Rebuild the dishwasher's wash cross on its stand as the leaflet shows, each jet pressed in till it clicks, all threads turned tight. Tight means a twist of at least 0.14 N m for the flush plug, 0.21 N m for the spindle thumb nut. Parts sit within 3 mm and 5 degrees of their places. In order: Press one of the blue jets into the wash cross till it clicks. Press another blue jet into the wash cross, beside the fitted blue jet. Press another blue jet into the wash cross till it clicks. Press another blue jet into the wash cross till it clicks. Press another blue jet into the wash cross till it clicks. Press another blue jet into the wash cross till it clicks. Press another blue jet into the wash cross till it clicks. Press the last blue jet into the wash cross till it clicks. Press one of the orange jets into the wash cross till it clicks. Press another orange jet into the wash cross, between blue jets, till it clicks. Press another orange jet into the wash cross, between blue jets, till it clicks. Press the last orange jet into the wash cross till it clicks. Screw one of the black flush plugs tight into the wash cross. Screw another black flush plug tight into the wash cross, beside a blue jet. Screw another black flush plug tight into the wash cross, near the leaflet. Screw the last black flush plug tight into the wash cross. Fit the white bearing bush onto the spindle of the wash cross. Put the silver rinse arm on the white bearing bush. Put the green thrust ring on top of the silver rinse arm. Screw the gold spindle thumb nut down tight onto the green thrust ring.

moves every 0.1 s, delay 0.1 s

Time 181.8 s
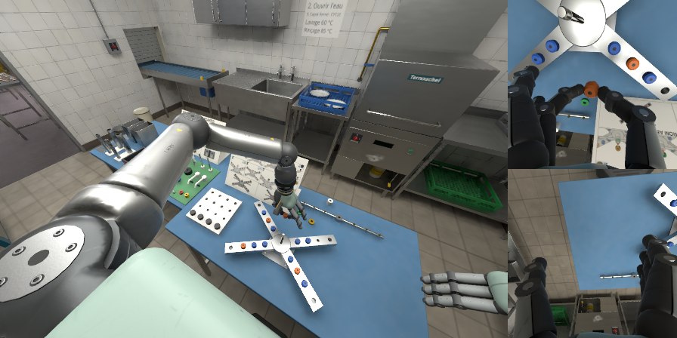C543 R612612263500600500414500551126t500425645i523574647m500574647r477574647e633522195 L528660350510599494418512556017t500516643i523423645m500481648r477423645e456559349 E530543

L442510518500500501500
L442511515501500502500
L442513511e458499492
L442514508e459500490
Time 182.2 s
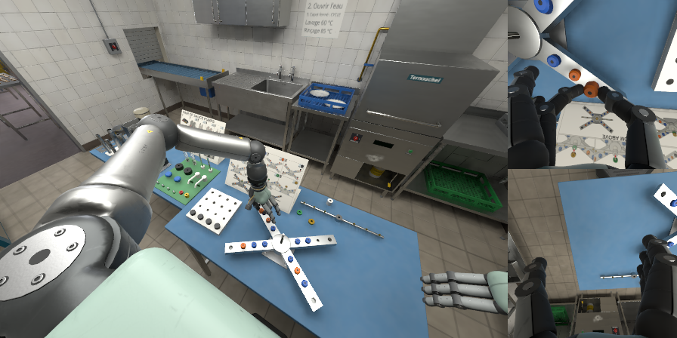C543 R613612263500600500414500551126t500425645i523574647m500574647r477574647e634523195 L503665358508600495418510556017t500516643i523423645m500481648r477423645e435560348 E530543

L441516506501500501500e458501487
L440517504
L444516503501500501500
L446516503
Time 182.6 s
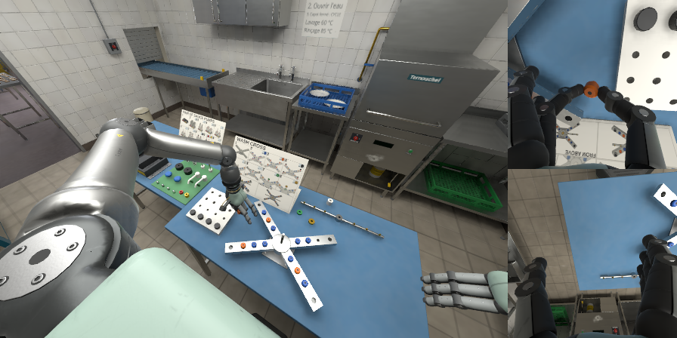C543 R613612264500600500414500551126t500425645i523574647m500574647r477574647e634522195 L478672360507600495418509556017t500516643i523423645m500481648r477423645e416560342 E530543

L455513502501500502500
L468509501
L484504501
hold
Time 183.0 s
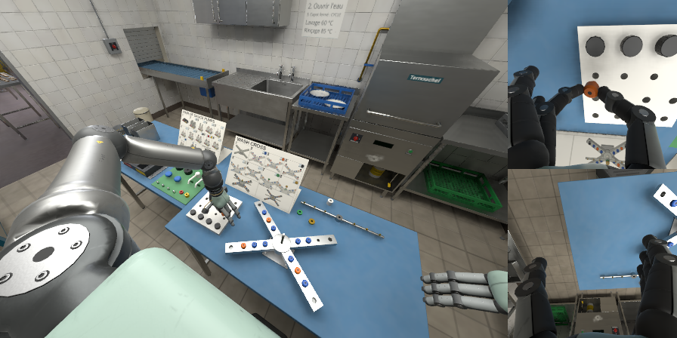C543 R613612264500600500414500551126t500425645i523574647m500574647r477574647e634522195 L461677361505600496418507556017t500516643i523423645m500481648r477423645e404561336 E530543

L500499499
hold
hold
hold
L499507499497500495500
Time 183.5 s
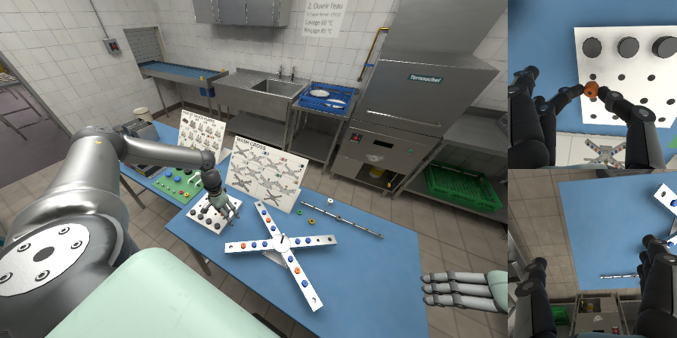C543 R613612264500600500414500551126t500425645i523574647m500574647r477574647e634522195 L460677361505600496418507556017t500516643i523423645m500481648r477423645e403561335 E530543

L499515500494500490500
L499515500496500493500
L500511500
L500508499
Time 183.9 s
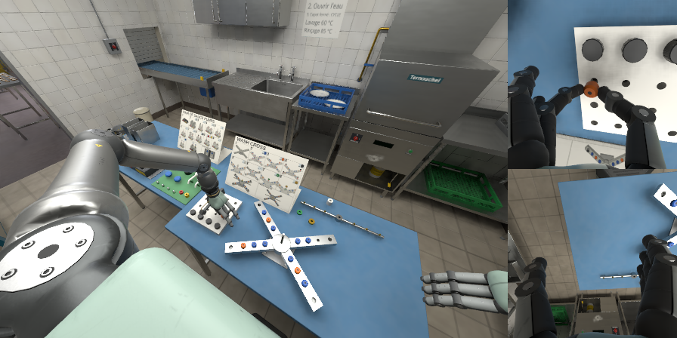C543 R613612264500600500414500551126t500425645i523574647m500574647r477574647e634522195 L460682361514599491419517556017t500516643i523423645m500481648r477423645e403563335 E530543

L500506498
L500505499
L500505499e505500503
L500504499
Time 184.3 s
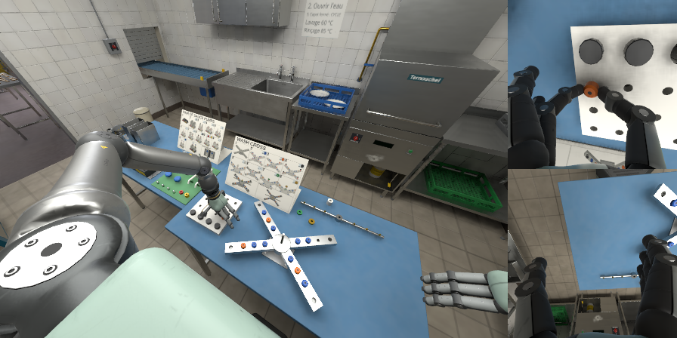C543 R613612264500600500414500551126t500425645i523574647m500574647r477574647e634522195 L460685361514599491419517556017t500516643i523423645m500481648r477423645e404565335 E530543

hold
hold
Lt500495498m500510497
Lt500498499m500504499
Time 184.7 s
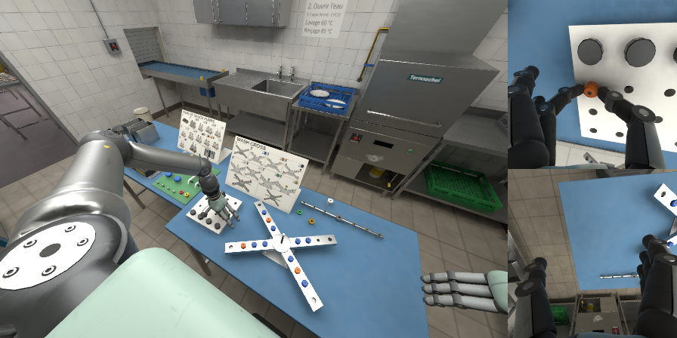C543 R613612264500600500414500551126t500425645i523574647m500574647r477574647e634522196 L460686362514599491419517556016t500515643i523423645m500481648r477423645e405565336 E530543

L499499499t500501500m500499500
hold
Lt500501500
Lt500502500m500500499
